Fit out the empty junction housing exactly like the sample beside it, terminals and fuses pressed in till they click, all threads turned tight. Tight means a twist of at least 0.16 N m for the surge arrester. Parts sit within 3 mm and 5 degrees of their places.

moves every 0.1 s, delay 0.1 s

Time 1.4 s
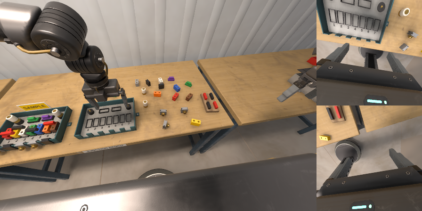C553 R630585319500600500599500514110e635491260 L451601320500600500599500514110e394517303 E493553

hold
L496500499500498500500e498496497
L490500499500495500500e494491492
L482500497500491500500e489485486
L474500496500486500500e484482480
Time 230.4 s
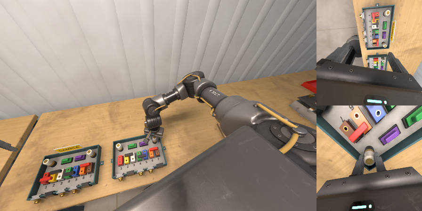C548 R494679330500600500409500541029e543586355 L374602268500600500506500600110e356516212 E472549

R502503502500560501500e503505498
R502503502500560501500e502500500
R502503502500560501500
R502503502500560500500e503504499
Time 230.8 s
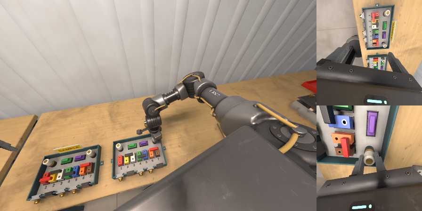C548 R494679329500600500466500594029e543586355 L374602268500600500506500600110e356516212 E472549

R502503502500559500500e501500500
R502503502501559500500e499499500
R502503501501560500500
R502503501501556500500
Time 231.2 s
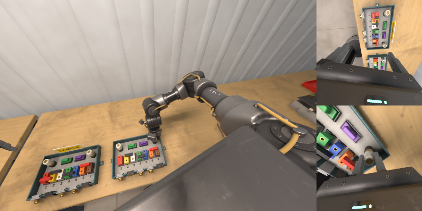C548 R494679330500600500543500590029e544586355 L374602268500600500506500600110e356516212 E472549

R502503501501537500500e503506498
R502503501501516500500
hold
hold
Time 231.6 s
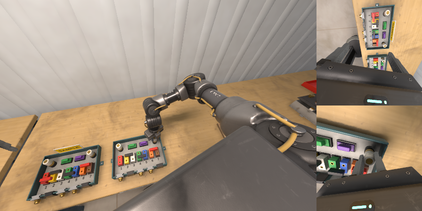C548 R494679330500600500577500564029e545587355 L374602268500600500506500600110e356516212 E472549

hold
R502503501501500500510
hold
hold
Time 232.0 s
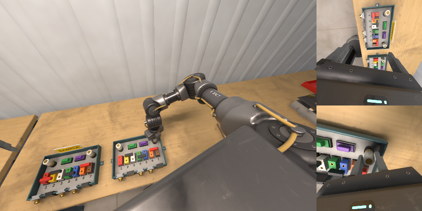C549 R495680330500600500577500564039e545588354 L374602268500600500506500600110e356516212 E472549

R500500500500500500500
hold
R499500499
R499500499500488500500
R499500499500466500500
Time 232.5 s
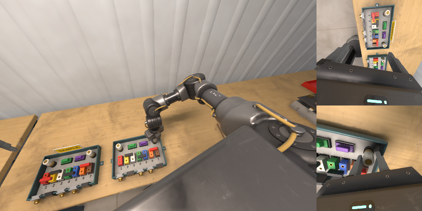C549 R494680330500600500577500564039e544588354 L374602268500600500506500600110e356516212 E472549

R500500500500448500500
R500500500500441500500e494489503
R500500500500439500500
R500499500500438500500
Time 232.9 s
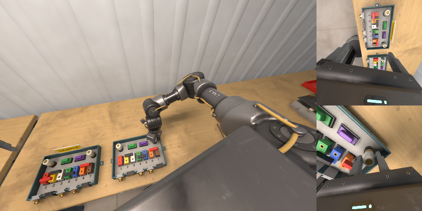C549 R494680329500600500519500598039e542584355 L374602268500600500506500600110e356516212 E472549

R500500499500439500500
R500500500500439500500e493488503
R500500500500440500500
R500499500500439500500
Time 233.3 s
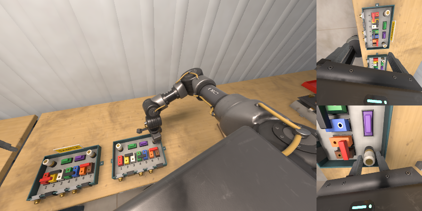C549 R494680329500600500440500580039e540580356 L374602268500600500506500600110e356516212 E472549

R500499500500440500500
R500500500500440500500e491488501
R501500500500440500500
R500500500500439500500
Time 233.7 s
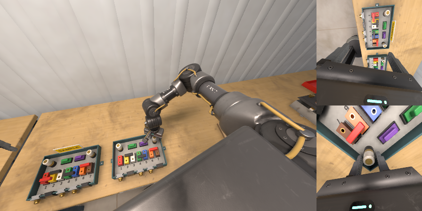C549 R494680329500600500401500510039e537576356 L374602268500600500506500600110e356516212 E472549

R500500500500439500500
R500500500500438500500e492488501
R500500500500438500500e495494500
R500500500500439500500
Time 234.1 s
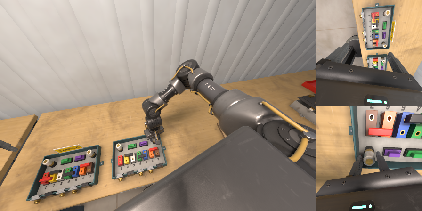C549 R494680329500600500426500433039e534572357 L374602268500600500506500600110e356516212 E472549

R500500500500439500500e499499500
R500499500500439500500e501501500
R501500500500440500500
R501500500500439500500e502502500
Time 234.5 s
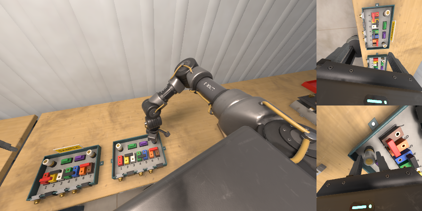C549 R494680329500600500499500400039e534572357 L374602268500600500506500600110e356516212 E472549

R500500500500439500500
R500500500500438500500e499499500
R500500500500438500500e501501500
R500500500500439500500
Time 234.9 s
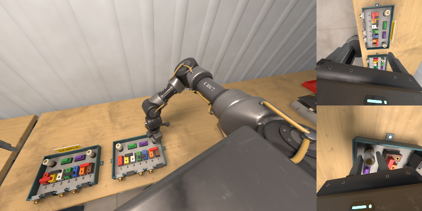C549 R494680329500600500573500432039e534572357 L374602268500600500506500600110e356516212 E472549

R500500500500439500500
R500499500500439500500
R500500499500452500500
R500500500500474500500
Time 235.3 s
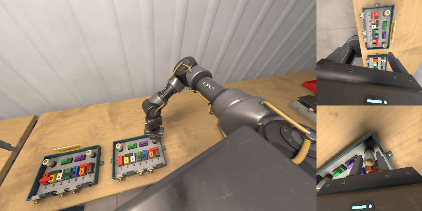C549 R494680329500600500600500506039e532569356 L374602268500600500506500600110e356516212 E472549

hold
R501500500500499500500
R501500500500500500461
hold
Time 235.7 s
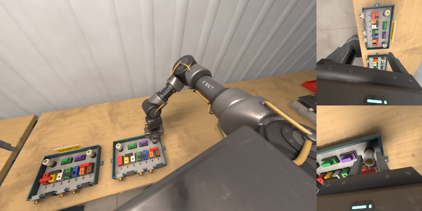C549 R494680329500600500598500520039e532569356 L374602268500600500506500600110e356516212 E472549

hold
hold
R500500500500512500500
R500500500500534500500
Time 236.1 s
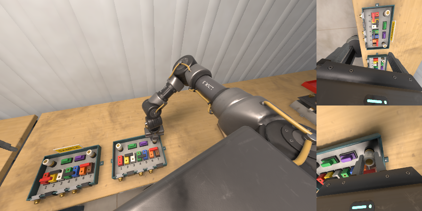C549 R494680329500600500598500519029e532569357 L374602268500600500506500600110e356516212 E472549

R500500500500553500500
R500500500500560500500
R500500500500561500500
R500500500500561500500
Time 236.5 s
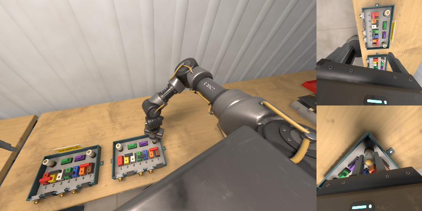C549 R494680329500600500588500453029e535574356 L374602268500600500506500600110e356516212 E472549

R500500500500561500500
R500500500500560500500e507510499
R500500500500560500500
R500500500500561500500
